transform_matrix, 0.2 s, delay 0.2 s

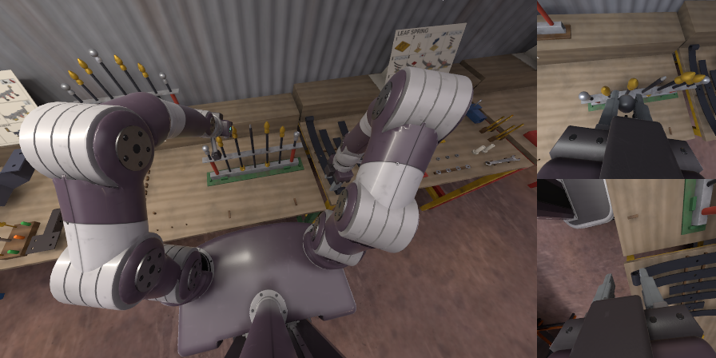R 289 -322 275, -1 0 -100, 100 -2 -1, 46. L 518 52 399, 61 -18 -77, -29 -96 -1, 28. Base. Camera 6 -13 908, 48 -9 -87, -19 -98 0
right matrix: 0.017 1.000 -0.008 0.289 1.000 -0.017 -0.001 -0.322 -0.001 -0.008 -1.000 0.275; gripper: 0.046
left matrix: 0.736 -0.295 0.609 0.518 -0.235 -0.956 -0.178 0.052 0.634 -0.013 -0.773 0.399; gripper: 0.028
base: 0.000 0.000 0.000

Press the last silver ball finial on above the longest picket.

right matrix: 0.017 1.000 -0.009 0.289 1.000 -0.017 0.000 -0.322 0.000 -0.009 -1.000 0.275
left matrix: 0.692 -0.425 0.584 0.561 -0.335 -0.905 -0.261 -0.041 0.639 -0.015 -0.769 0.424; gripper: 0.000
